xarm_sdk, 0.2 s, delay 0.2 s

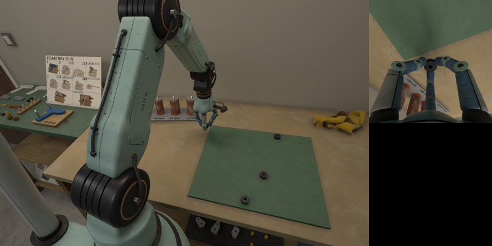R 479 -79 88, 0 -1 -100, -63 78 -1, 21, tips 0 -18 146, 16 9 146, -17 9 146. Base. Camera -204 -253 664, 73 29 -62, 30 -95 -9
arm.set_servo_cartesian([479.4, -78.8, 87.9, -179.3, -0.4, -141.3])
arm.set_gripper_position(123)
arm.move_thumb(0.0, -17.9, 146.1)
arm.move_index(15.7, 8.7, 145.8)
arm.move_middle(-16.5, 9.3, 146.3)
base.move(0.0, 0.0, 0.0)

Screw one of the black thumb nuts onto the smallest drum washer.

arm.set_servo_cartesian([514.6, 17.1, 110.8, -179.5, 0.1, -123.8])
arm.set_gripper_position(34)
arm.move_thumb(0.0, -3.0, 138.9)
arm.move_index(-3.3, -0.3, 135.7)
arm.move_middle(3.2, -2.2, 134.8)
base.move(-0.1, -0.2, 0.0)
